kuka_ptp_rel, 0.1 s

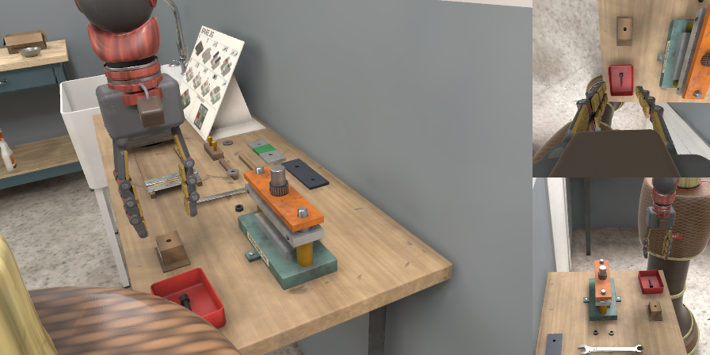R joints 10 7 41 109 0 23 -27, 454 -75 177, 1 0 -100, 29 -96 0, 60. Torso joints 397. Camera -87 -155 483, 88 -11 -46, -16 -98 -8

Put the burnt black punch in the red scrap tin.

END
